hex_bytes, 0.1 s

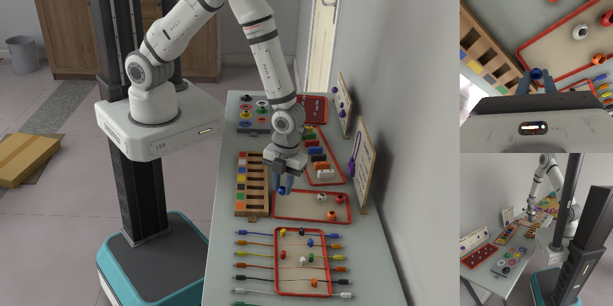R 147 789 1001, 0 100 0, 85 0 -53, 26. Base. Camera 846, 0 56 83, 100 0 0

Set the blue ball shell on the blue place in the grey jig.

8CE74F7AF7FD8018BACFF800800800
